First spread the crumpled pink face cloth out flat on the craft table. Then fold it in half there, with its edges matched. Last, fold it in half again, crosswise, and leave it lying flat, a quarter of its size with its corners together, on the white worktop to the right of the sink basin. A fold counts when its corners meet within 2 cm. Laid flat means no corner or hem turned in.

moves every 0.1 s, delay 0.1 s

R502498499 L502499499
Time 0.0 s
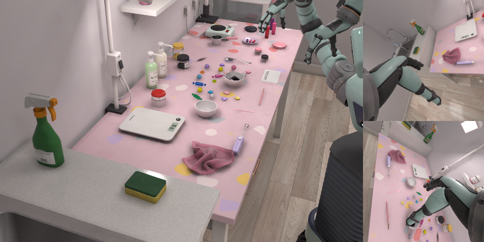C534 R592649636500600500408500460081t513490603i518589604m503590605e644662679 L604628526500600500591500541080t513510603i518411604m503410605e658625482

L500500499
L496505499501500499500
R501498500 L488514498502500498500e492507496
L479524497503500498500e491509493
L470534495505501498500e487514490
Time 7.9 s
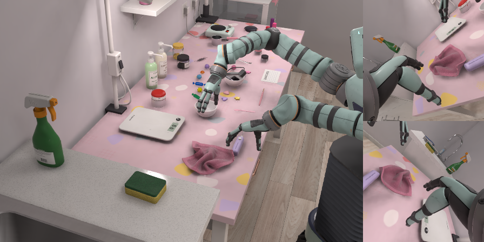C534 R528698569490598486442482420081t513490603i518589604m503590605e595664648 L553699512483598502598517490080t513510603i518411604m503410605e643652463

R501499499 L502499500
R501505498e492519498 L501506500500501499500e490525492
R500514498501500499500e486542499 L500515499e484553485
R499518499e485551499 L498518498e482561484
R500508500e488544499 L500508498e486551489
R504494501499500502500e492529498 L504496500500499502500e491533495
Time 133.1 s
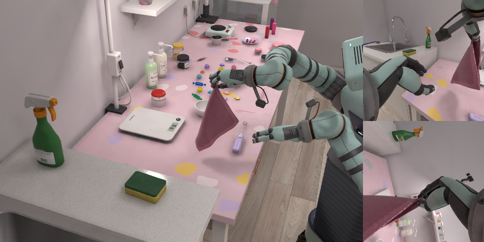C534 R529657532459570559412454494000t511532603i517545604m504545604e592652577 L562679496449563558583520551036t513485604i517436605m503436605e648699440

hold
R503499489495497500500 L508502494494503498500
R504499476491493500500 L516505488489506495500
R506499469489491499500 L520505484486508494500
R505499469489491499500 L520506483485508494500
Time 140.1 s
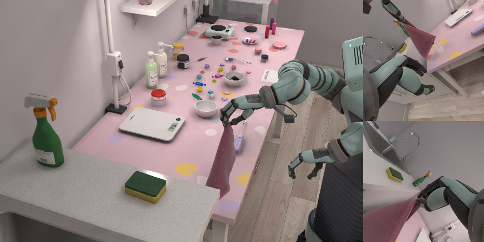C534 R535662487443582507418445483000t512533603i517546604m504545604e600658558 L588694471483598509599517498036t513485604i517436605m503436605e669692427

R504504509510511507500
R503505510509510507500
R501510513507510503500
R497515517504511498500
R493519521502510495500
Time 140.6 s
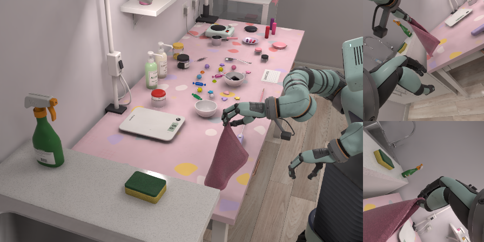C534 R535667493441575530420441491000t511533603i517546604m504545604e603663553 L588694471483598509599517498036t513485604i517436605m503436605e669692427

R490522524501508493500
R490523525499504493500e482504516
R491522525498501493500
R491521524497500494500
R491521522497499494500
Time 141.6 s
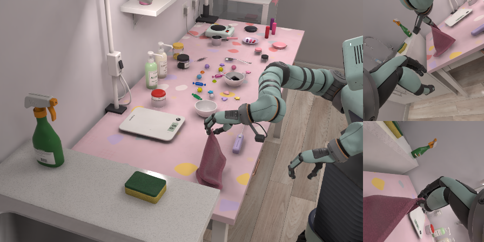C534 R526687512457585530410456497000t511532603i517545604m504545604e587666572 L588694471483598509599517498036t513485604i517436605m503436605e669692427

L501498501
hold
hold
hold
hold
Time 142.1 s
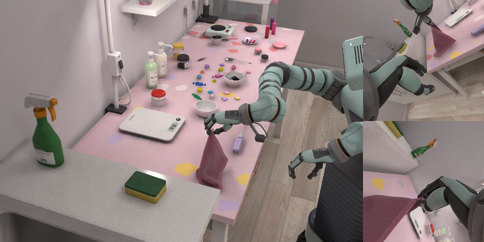C534 R526687512457585530410456497000t511532603i517545604m504545604e587666572 L588694471483598509599517498036t513485604i517436605m503436605e669692427

hold
hold
hold
hold
hold
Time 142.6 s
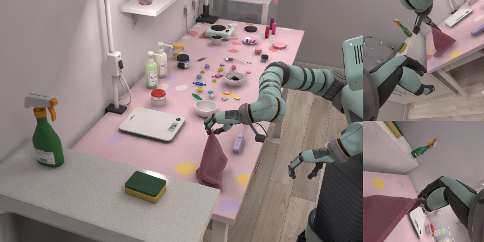C534 R526687512457585530410456497000t511532603i517545604m504545604e587666572 L588694471483598509599517498036t513485604i517436605m503436605e669692427

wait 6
R495504509498492498500 L494500510500497500500i500501500m500501500
R490509516495484495500 L487502519500494500500t500495500i500502500
R488512522494480494500 L483502525499493500500t500498500i500501500m500502500
R488512522494479494500 L483502525499492500500t500497500i500501500m500501500
R488511520494478494500e489512544 L483503524499492500500t501491498i500506499m500504499
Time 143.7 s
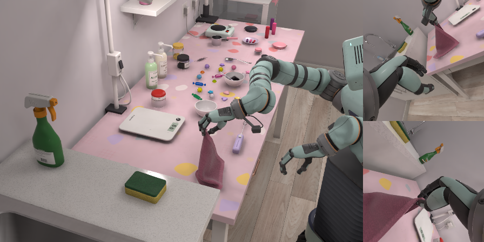C534 R521692518458590514410462478000t512532603i517545604m504545604e581668587 L582695479483598507598516507032t513483604i517437605m504438605e662691430

R488511519494478494500 L483503523499492500500t500499500i501500500m500501500
R488513519495478495500 L483503523499491500500t500493499i500504500m500502500
R489514519496478495500 L482504525499491501500t499504501i500499501m500500501
R491516518497478495500m500496499 L479506527499491501500t500504501
R492517517497478496500 L477507527498491500500
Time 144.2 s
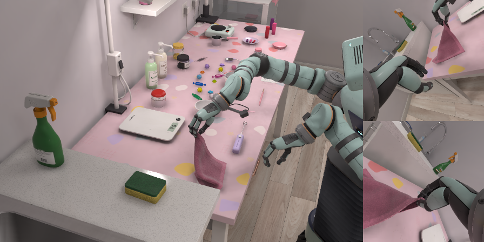C534 R514701528469594488425468442000t513532603i517546604m504544604e577677614 L570699493483598502595517525027t513480604i518440605m504440605e644687444

R493518516498478497500i500492497 L477508528498490500500
R494518515499477497500 L477508528498490500500t500501500
R494518515499477497500 L477508528498490500500
R495518514499478498500t501514495 L477508528499490500500
R495516513499480498500 L479508525499491500500
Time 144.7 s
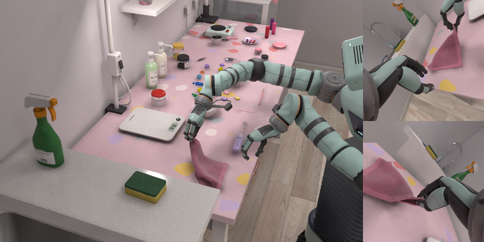C534 R510712536482595475454469417000t513532603i518546604m504544604e577688620 L556704508485599495589516542030t513482604i518440605m504440605e630684464

R496514512499481498500 L481507522498492500500
R497512509499484498500 L485505518499493500500
R499509507500488499500i499491496m500496498 L489503514499495500500
R501504503500493500500 L494501508
hold
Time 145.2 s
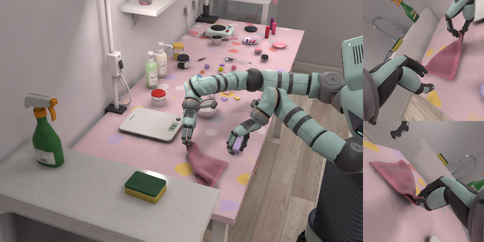C534 R508719540493595470476469408000t514533604i517546605m503543604e575695615 L547708518487599490584517552030t513482604i518440605m504440605e624684480

L502498499501500501500
R502498500501500500500
hold
hold
hold
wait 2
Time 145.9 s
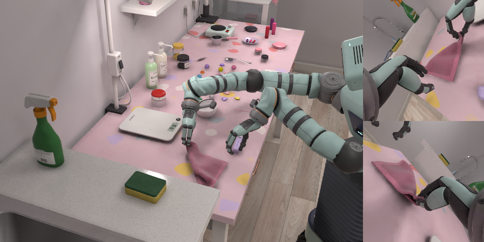C534 R508719540493595470477469408000t514533604i517546605m503543604e575695615 L547708517486599491584517552030t513482604i518440605m504440605e624684480

L503498498
hold
hold
hold
L493509509501496498500t500499500i500501500m500501500
L485520517502492497500
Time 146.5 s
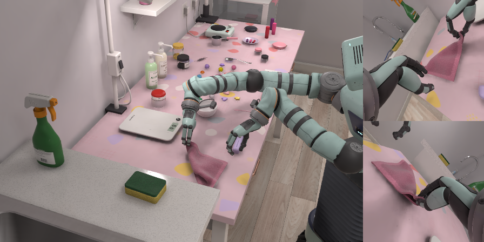C534 R508719540493595470477469408000t514533604i517546605m503543604e575695615 L547708517486599491584516553030t513482604i518440605m504440605e624684479

L484525519502491497500
L487524516502492498500
L493518510502495499500
L498509504
hold
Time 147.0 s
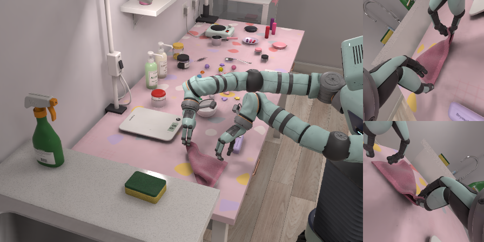C534 R508719540493595470477469408000t514533604i517546605m503543604e575695615 L539721526493600493577510564028t513481604i518441605m504440605e622689499

hold
R502498500 L503498500
hold
L502499500500500501500
L501504502504501505500
L501509503507502509500
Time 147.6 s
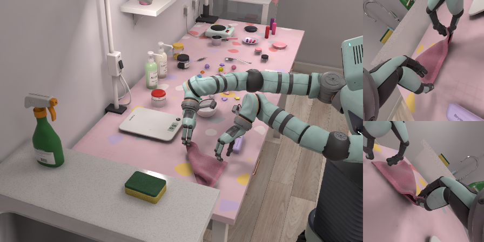C534 R508719540493595470476469408000t514533604i517546605m503543604e575695615 L539721526492599493577510563028t513481604i518441605m504440605e622689499

L502511501506502507500
L502509500503501503500
L502504500
hold
hold
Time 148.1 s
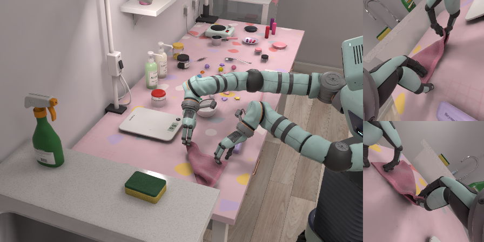C534 R508718540493595470477469408000t514533604i517546605m503543604e575695615 L539726527482598501577513562027t513480604i518441605m504440605e621693492

hold
Lt500499500i500503500m500503500
Lt500496500i500505500m500505500
Li500505500m500505500
Lt500496500i500505500m500505500
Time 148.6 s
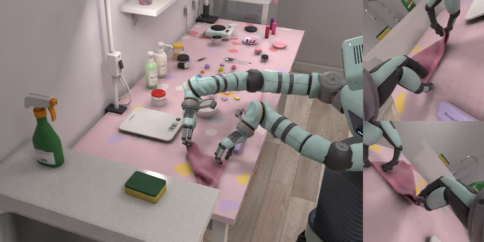C534 R508719540493595470477469408000t514533604i517546605m503543604e575695615 L539726527483598502577513562022t513479604i517444605m504444605e621693492

Lt500496500i500505500m500505500
Lt500496500i500506500m500505500
Lt500496500i500506500m500506500
Lt500496500i500506500m500505500
Lt500496500i500506500m500505500
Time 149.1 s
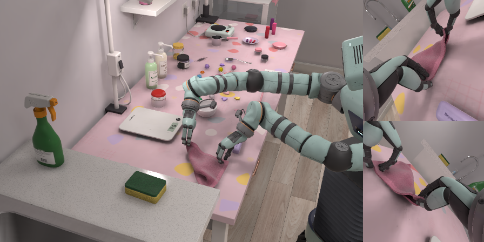C534 R508719540493595470477469408000t514533604i517546605m503543604e575695615 L539726527482598501577513562008t513473604i518453606m504452605e621693492

L502500500t500496500i500506499m500505500
Lt500496500i500507498m500505500
Lt499495500i500506498m500505500
L502501499500500500500t499494500m500500499
Lt499493499
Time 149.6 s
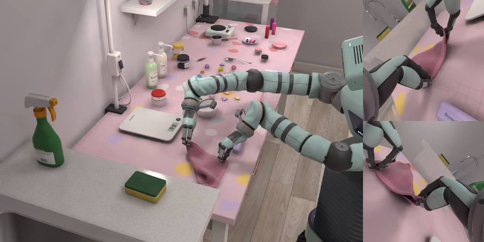C534 R508719540493595470477469408000t514533604i517546605m503543604e575695615 L539726527482598501577513562000t513469605i518461604m504456606e621693492

Lt500492500m500499500
L502500499t500492499
Lt500492498i500499500
Lt500488496i499505498m500504498
Lt501483494i499510496m500506498
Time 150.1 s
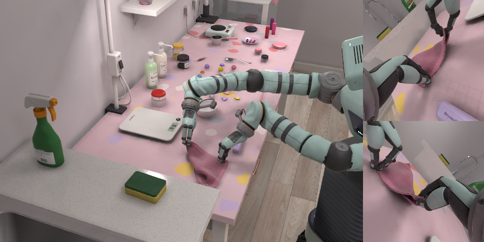C534 R508719540493595470477469408000t514533604i517546605m503543604e575695615 L539726527482598501577513562000t513465605i518459605m503455605e621693492

Lt502479492i498512495m500507497
hold
Lm501507497
Lt503486494i496507497
Lt503486494i496508496m501506497
hold
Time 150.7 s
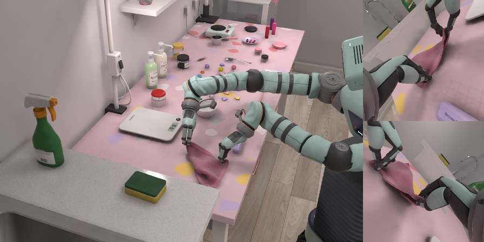C534 R508719540493595470477469408000t514533604i517546605m503543604e575695615 L539726527482598501577513562000t512457603i521463604m503457605e621693492

Li497509496m500506498
L502496500t503495498i501504498m500500499
L502492499t503512501i501491501m501489501
L502491499501498501500t503523501i501481501m501483500
L502491499502496503500i501480501m501484501
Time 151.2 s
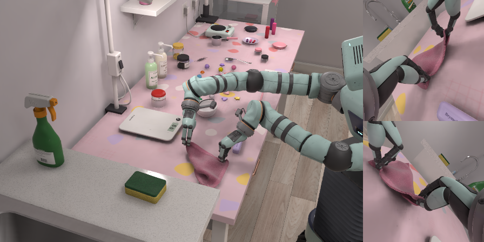C534 R508719540493595470477469408000t514533604i517546605m503543604e575695615 L539724527482598501577513563000t509460603i517460604m503452605e621692492

L502492498503495504500t503519501i501483500
L502494498504494504500i500492500m500495500
L502495498504493504500
L502495498504493504500
hold
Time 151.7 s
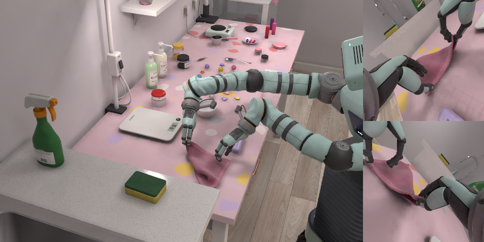C534 R508719540493595470477469408000t514533604i517546605m503543604e575695615 L538721527474597505568514572031t513482604i518438605m503438605e622692491

hold
hold
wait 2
L502504504499497495500
L503509508498495490500
L503510506499497493500
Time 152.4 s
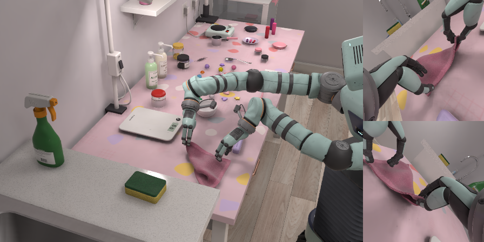C534 R508719540493595470477469408000t514533604i517546605m503543604e575695615 L539723528479598504565511575032t513483604i517438606m503438605e621692498

L503509501500499498500
L503505498
hold
hold
hold
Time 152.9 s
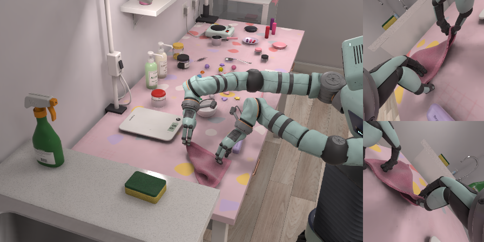C534 R508719540493595470477469408000t514533604i517546605m503543604e575695615 L539726529483598503564509576032t513483604i517438606m503438605e621693499

Lt499495500i500506500m500505500
hold
Li500506500m500505500
Lt500496500i500506500m500505500
Lt500496500i500506499m500505500
Lt500496500i500507499m500504500
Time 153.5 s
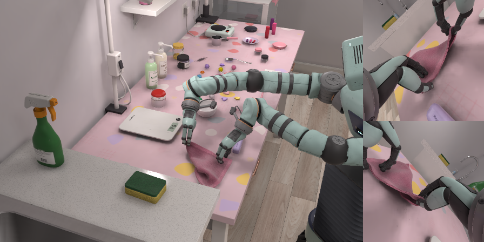C534 R508719540493595470477469408000t514533604i517546605m503543604e575695615 L539726529483598503564509576020t513478604i517446606m503445605e621693499

Lt500496500i500506500m500504500
Lt499496500m500504500
Lt499496500i500505500m500504501
L502500500t500496500i500506500m500504501
Lt500495500i500506499m500504500
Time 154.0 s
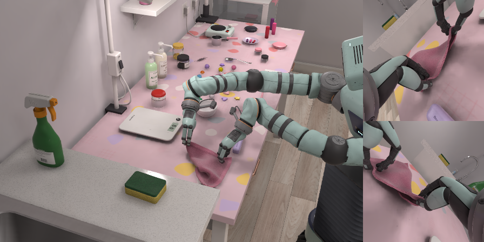C534 R508719540493595470477469408000t514533604i517546605m503543604e575695615 L539726529483598503564509576007t513472604i517454606m503451605e621693499

Lt500495500i500507498m500504500
Lt500494500m500504500
Lm500499501
Lt500491497i499505498m500502499
Lt501485494i499510496m500505498
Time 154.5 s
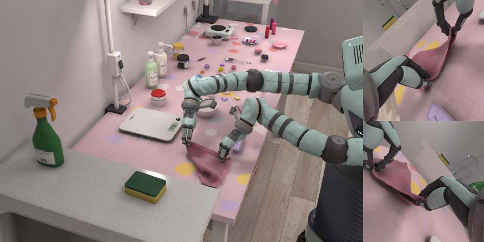C534 R508719540493595470477469408000t514533604i517546605m503543604e575695615 L539726529482598503564509576002t513470605i518458605m503453605e621693499

Lt502480492i498513495m500507498
hold
hold
Lm501505498
Li494509496
hold
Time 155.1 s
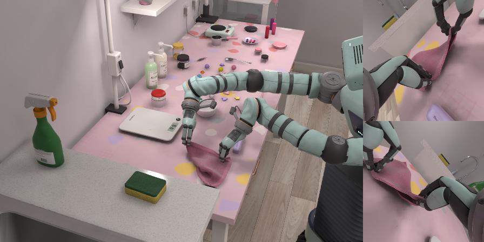C534 R508719540493595470477469408000t514533604i517546605m503543604e575695615 L539726529483598503564509576000t513469605i520460605m503456604e621693499

Li497511495
hold
hold
R503498499500498499500 L502499499t503484494i502509496m500502499
R504499499501494497500 L502496499t502497498i502498500m500493501
R506499498502491495500 L502494499t502510500i502482502m500485501
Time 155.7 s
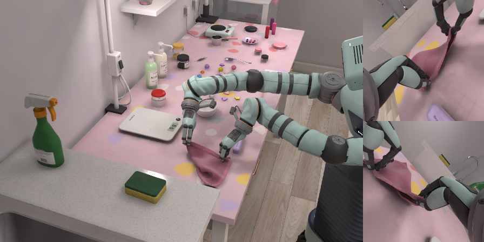C534 R509719540496596471480470407000t514533604i517546605m503543604e575695612 L539725529483598503564509576000t512469605i516458605m503454605e621692499

R506498498502491495500 L502493499t501514500i502480500m500485501
R508499498502492496500 L502491499t501515500i502482499m500489500
R510500498502493496500 L503491499t500508500i501492499
R511500498502493496500 L503492499t500503500i500498500
R513500497501493496500 L503493498
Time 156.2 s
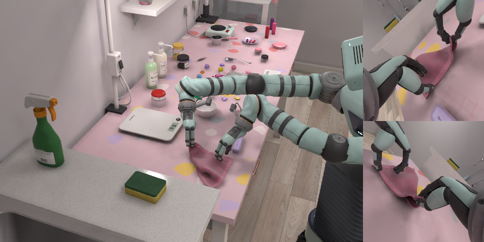C534 R512719539509596474492475404000t514533604i517546605m503543604e574693601 L539722529483598503564509576033t513483604i518438605m503438605e621691499

R511501498501495497500 L503494498
hold
R505498500
hold
hold
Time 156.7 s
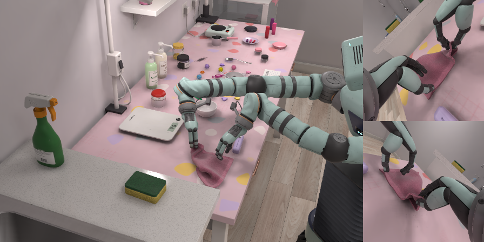C534 R514720539513596476496476403000t514533604i517546605m503543604e574693599 L539721528483598503564509576033t513484605i518438605m503438605e621690499

hold
hold
hold
R505498499 L503499500
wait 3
L506504504501500500500t500501500i500498500m500499500
